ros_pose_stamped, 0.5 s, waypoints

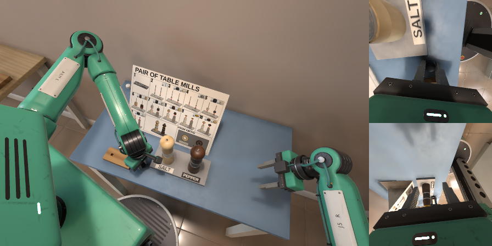R 482 -343 182, -22 45 -86, -90 -44 0, 60. L 310 74 15, -1 -1 -100, -100 0 1, 25. Base. Camera 158 -213 806, 46 28 -84, 57 -82 4
right_pose: {position: {x: 0.4822, y: -0.3428, z: 0.1819}, orientation: {x: -0.819, y: 0.511, z: 0.221, w: 0.137}}
right_gripper: {position: 0.0597}
left_pose: {position: {x: 0.3102, y: 0.0745, z: 0.0152}, orientation: {x: 0.708, y: -0.706, z: 0.000, w: 0.007}}
left_gripper: {position: 0.0248}
base: {forward: 0.0000, left: 0.0000, turn_left: 0.000}

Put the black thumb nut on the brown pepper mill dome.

right_pose: {position: {x: 0.4822, y: -0.3426, z: 0.1819}, orientation: {x: -0.819, y: 0.511, z: 0.220, w: 0.137}}
left_pose: {position: {x: 0.2908, y: 0.0357, z: 0.0594}, orientation: {x: 0.764, y: -0.645, z: 0.011, w: 0.016}}
left_gripper: {position: 0.0098}
